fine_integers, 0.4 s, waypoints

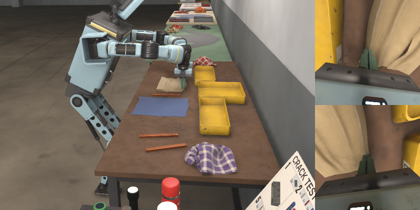R 563 -97 21, 0 1 -100, 100 -3 0, 2. L 565 93 17, 0 0 -100, -100 -2 0, 2. Base. Camera 651 -2140 701, -12 92 -37, 99 12 -1
56324,-9728,2064,-22512,-21856,-50,209,56544,9331,1745,-22432,21924,33,203,0,0,0

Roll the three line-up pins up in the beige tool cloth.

54613,-9722,7024,-22629,-21974,-194,56,54845,9284,6753,-22371,21853,-229,123,6,-23,2
